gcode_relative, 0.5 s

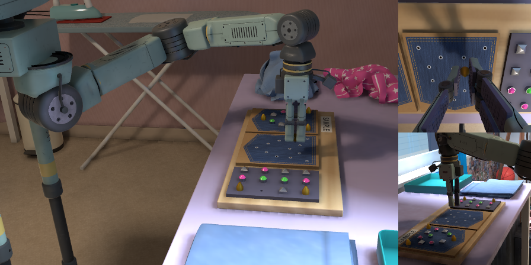R 775 97 81, 0 0 -100, -4 -100 1, 13. Camera 761 -970 556, -18 90 -40, 98 17 -6

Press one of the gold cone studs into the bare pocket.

G91 G1 X26.4 Y72.7 Z-6.8 A0.0 B0.0 C0.0 S0.0
